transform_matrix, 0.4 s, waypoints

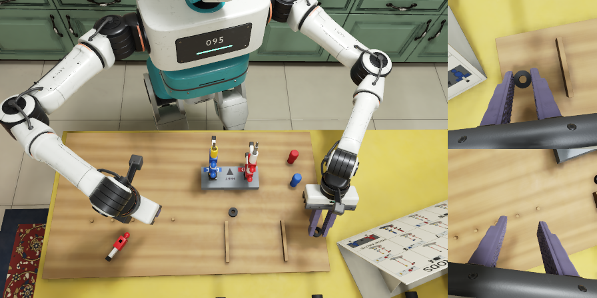R 462 -283 182, -16 16 -97, 70 71 0, 48. L 647 150 91, 38 -14 -92, -34 -94 1, 27. Base. Camera 766 -221 1103, -39 18 -90, 32 95 5
right matrix: -0.691 0.704 -0.163 0.462 0.685 0.710 0.162 -0.283 0.230 0.000 -0.973 0.182; gripper: 0.048
left matrix: 0.862 -0.337 0.378 0.647 -0.307 -0.941 -0.140 0.150 0.403 0.005 -0.915 0.091; gripper: 0.027
base: 0.000 0.000 0.000

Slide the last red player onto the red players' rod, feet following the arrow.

right matrix: -0.638 0.764 -0.095 0.485 0.756 0.645 0.112 -0.361 0.147 -0.001 -0.989 0.119
left matrix: 0.862 -0.337 0.378 0.647 -0.307 -0.941 -0.139 0.150 0.403 0.004 -0.915 0.091; gripper: 0.000
